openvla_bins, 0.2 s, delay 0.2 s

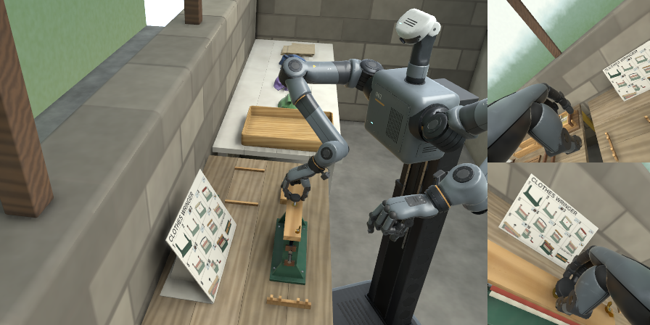R 187 121 1620, -2 85 53, -96 -16 22, 33, tips 17 19 124, 26 69 124, 6 67 123, -14 43 56. L 340 171 1084, -30 81 49, 95 23 21, 26, tips 16 -18 124, 26 -75 125, 6 -44 75, -13 -40 67. Base. Camera 1225, 2 -85 -53

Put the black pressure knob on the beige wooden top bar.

128 129 128 130 63 87 129 128 127 128 128 131 128 128 133 129 128 127 131 128 128 128 128 128 128 68 128 128 128 128 128 128 128 128 128 128 128 128 128 128 128
